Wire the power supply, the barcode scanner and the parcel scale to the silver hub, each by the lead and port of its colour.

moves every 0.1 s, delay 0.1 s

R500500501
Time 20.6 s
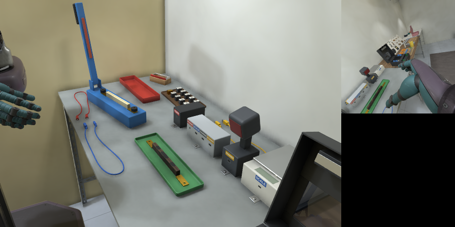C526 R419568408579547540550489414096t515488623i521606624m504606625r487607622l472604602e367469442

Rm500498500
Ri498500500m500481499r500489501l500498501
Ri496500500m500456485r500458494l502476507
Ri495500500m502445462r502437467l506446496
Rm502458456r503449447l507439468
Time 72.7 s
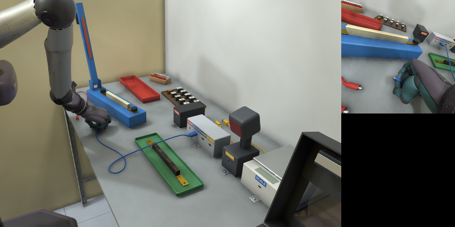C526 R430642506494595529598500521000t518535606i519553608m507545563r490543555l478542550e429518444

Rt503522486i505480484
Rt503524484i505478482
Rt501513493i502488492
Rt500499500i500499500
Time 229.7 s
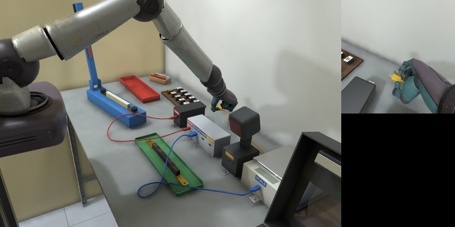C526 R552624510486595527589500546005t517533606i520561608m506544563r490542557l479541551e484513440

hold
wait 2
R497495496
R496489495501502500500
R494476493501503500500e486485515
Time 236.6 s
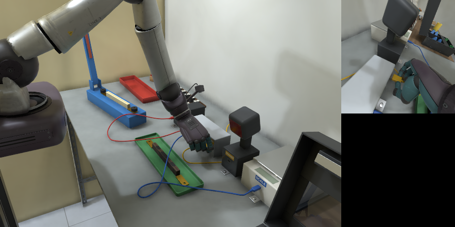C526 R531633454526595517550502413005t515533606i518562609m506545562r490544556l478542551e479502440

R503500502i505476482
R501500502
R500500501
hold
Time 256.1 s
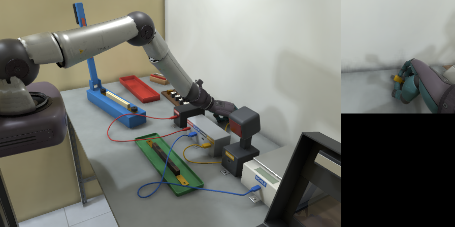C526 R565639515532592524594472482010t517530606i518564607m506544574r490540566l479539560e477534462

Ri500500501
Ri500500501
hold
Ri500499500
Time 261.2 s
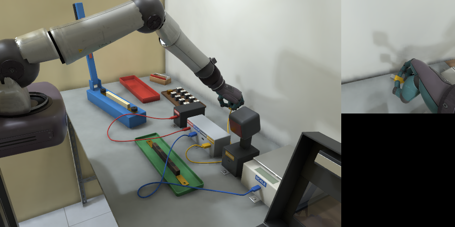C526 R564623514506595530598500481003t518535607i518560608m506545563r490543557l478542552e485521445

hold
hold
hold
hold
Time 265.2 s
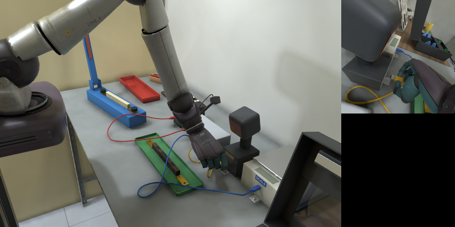C526 R540633430530595511540499408003t516535607i518561608m506545562r489543556l478542551e482502433

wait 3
R503501499
R505501500499500500500
R507501501
R507500502
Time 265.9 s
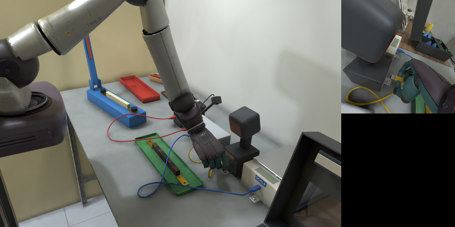C526 R542633430529595511540498408003t516535607i518561608m506545562r489543556l478542551e482503433

R505500501
R504500500
R503501500
R503501500
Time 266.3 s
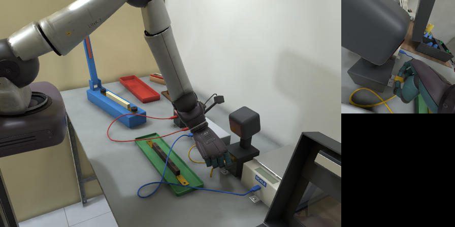C526 R543632431529595510540498408003t516535607i518561608m506545562r489543556l478542551e483503432

R502501500
R502500500
hold
R501500499t506524482i505477482
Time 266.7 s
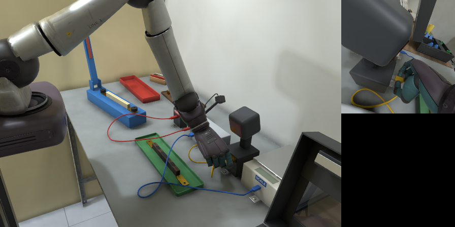C526 R544633431529595510540498408002t516536607i518561609m506545562r489543556l478542551e483504432

R501500500
R501500501
R503500502
R504500503
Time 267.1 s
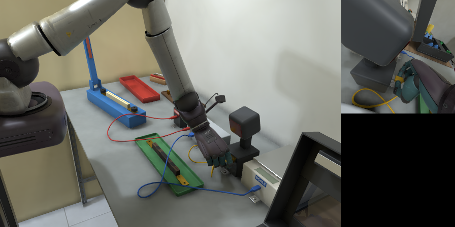C526 R544632432529595510540498408003t516536607i518561609m506545562r489543556l478542551e483504432

R505500503
R506499504
hold
hold
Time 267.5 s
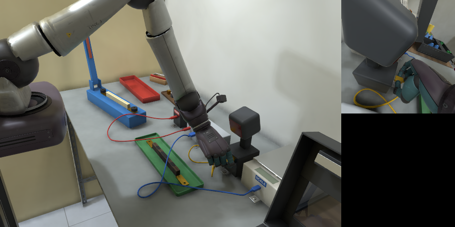C526 R545632432529595510540497408003t516536607i518561609m506545562r489543556l478542551e483504432

R502500501
R501500500
hold
hold
hold
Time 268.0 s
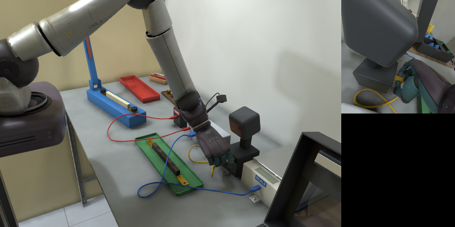C526 R545632432529595510540498408003t517536607i518561609m506545562r489543556l478542551e483504432

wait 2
Rt503513492i503487492
Rt499500500i500499500
Rt500498500i499502500
Rt500495501i498504500
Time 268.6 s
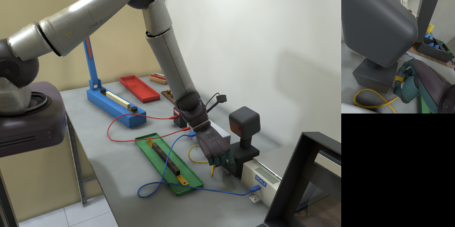C526 R546632432530595510540498408005t516534607i518562609m506545562r489543556l478542551e483504432

Ri499504500
Rt500497500
Rm500499503r500499502l500499502
Rt501499499i500499499m500499506r500499504l500499503
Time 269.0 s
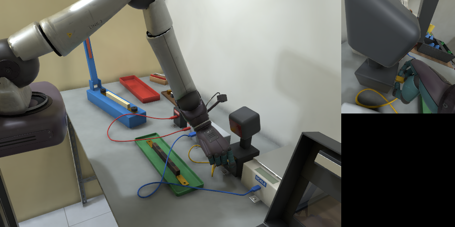C526 R546632433529595510540498408010t516531607i517566609m506545563r490543556l478542551e483504433

R496501496501499500500m500500507r501497505l501498506
R492502493501497500500m500500506r500499506l501499504
R487503490502494500500m500500506r500500504
R485504488502493500500r500500504l500500502
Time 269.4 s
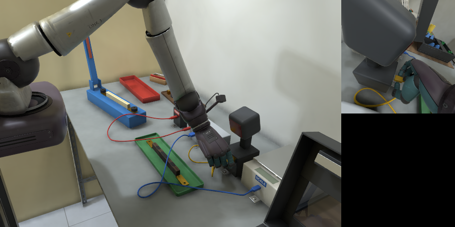C526 R544633431529595512542499409009t517530606i518565608m507544571r490541563l478540556e483503432

R486504489502494500500r500500502
Rr500500502l500500502
Rm500500501
Rr500500501l501500501
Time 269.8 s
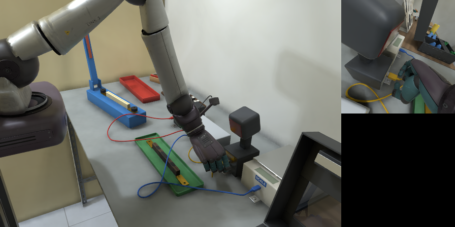C526 R540633429528595515547500412009t517530606i518565608m507543574r490541566l479540559e482502432

hold
Rm499500501
Rt500505500i501495500l500499501
hold
R499500498501500499500i500495500
Ri500495500
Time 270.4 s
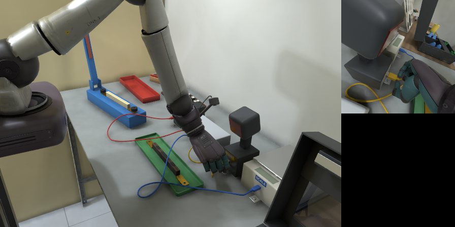C526 R540633429528595515547500412003t517534606i518561608m506543574r490540566l478539560e482502432

Ri500495500
R501501500t500501500i501494499
R504500502t500502500i501494499
R506500504t500503500i500499499
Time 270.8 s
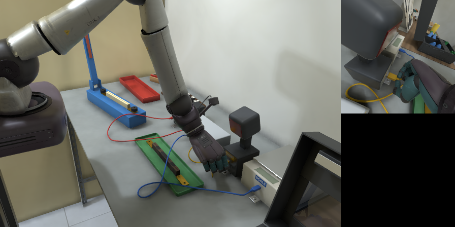C526 R541633429529594516547500412000t517536606i519555608m506543574r490540566l478539560e482502432

R507499505t500498500i500499500
R509499507t501503498i501495497m501500499r500500499l501501499
R510498509t502507496i502490495m501500497r500500497l501500497
R512498510t503511494i503487492
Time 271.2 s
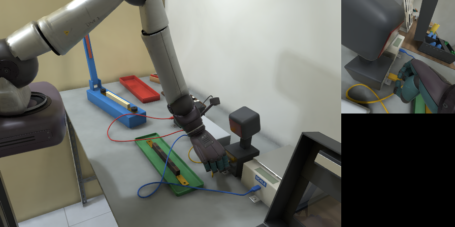C526 R541633429528595515546500411000t517537605i518556608m506543574r490540565l479539559e482503432

R513497512t502509495m500500497r500500497l501500497
Rm500500497r500500497l501501497
Rm500500497
R507499505m500500497r500500497l500500498
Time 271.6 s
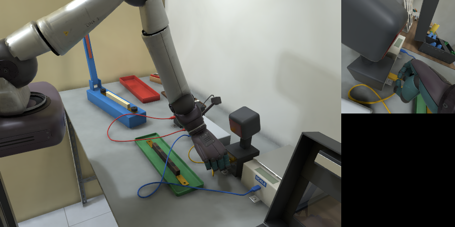C526 R542633430528595515546500411000t517539605i519555607m507543570r490540561l479540555e483503432

R503500501m500500497l500500498
R500501499m500500497r500501497l500500498
R497501497
R497501497i502488494m500500497r500501498l500501498
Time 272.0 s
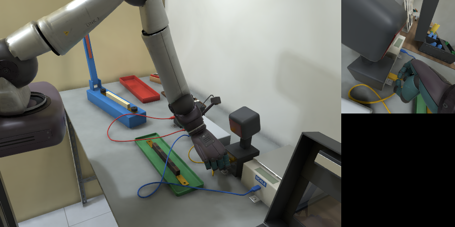C526 R542633430529594516547500412000t517539605i519555607m507543566r490541558l479540553e482502432

R498501498
R501499501t501509495m500501498r499501498
R506497504
R507497505i501488493m500501499r500501499l500501500
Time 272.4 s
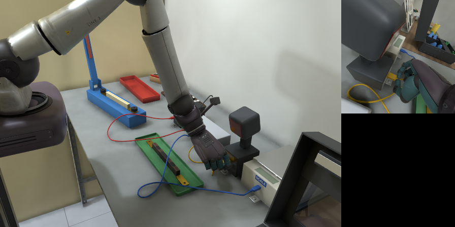C526 R542633430529595516547500412000t519538605i521554608m507544563r490542556l478541551e482502432

R506497504
R503498501
R500499499
R499499499
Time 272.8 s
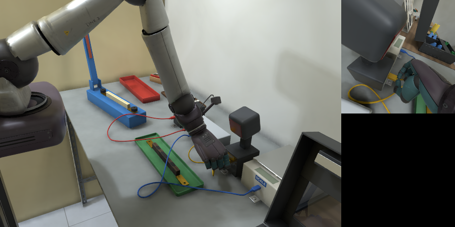C526 R542633430529595516547500412000t517538605i519553608m507545563r490542556l478542551e482502431

Rt502511494r499501500
hold
hold
Rt501508497i502491496m500500501
Rt500494506i499505505m500499505r500499504l501499503
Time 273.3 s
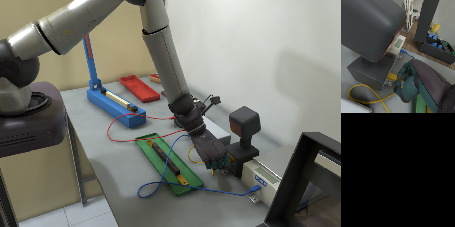C526 R542633430529594516547500412000t517538606i519553608m507545563r490543556l478542551e482502432

Rt498478511i497523509m499501507r501496506l501497505
R501500500t498471511i494531509m499499509r500498505l500498504
Rt496478505i495531505m500499507
Rt497488501i498514501r500500502l500500502
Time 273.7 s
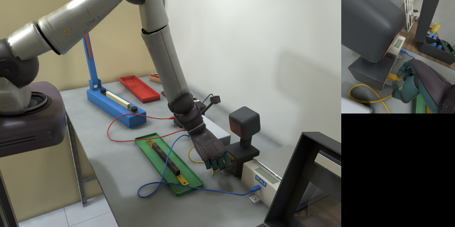C526 R542633430529594516547500412036t516513617i515583618m506543572r490540562l478539556e482502432

Ri500503500m500500502r500500502
R499499498r500500502
R499495498r500500502l501500502
R498489498t501500500i500499500r500500502
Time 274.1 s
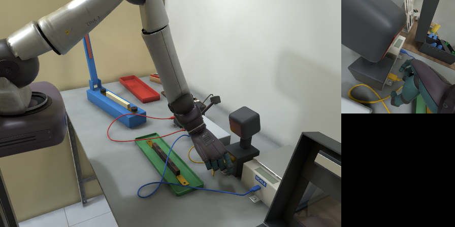C526 R542632430529594516547500412042t513508617i515586618m506543574r490540564l478539557e482501431

R495480496t502500500r500500502
R491470494l500500501
R485460490
R478453487
